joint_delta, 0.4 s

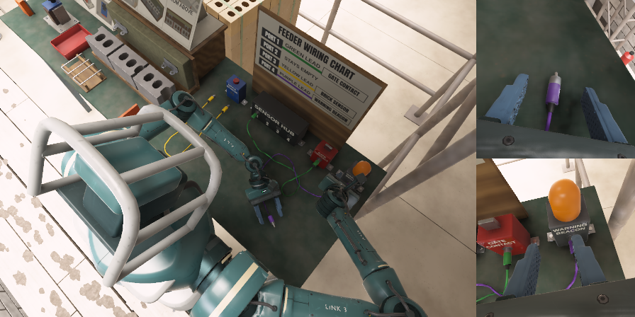R joints 100 61 -123 119 27 -52 -91, 530 -264 162, 75 1 -66, 1 -100 0, 38. L joints 66 11 -109 83 -50 32 -80, 311 -149 24, -37 -74 -57, -90 44 1, 63. Torso joints 480. Base. Camera 57 -216 1071, 30 26 -92, 66 -75 0

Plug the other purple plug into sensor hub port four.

L488493501485498501491475 B500500500
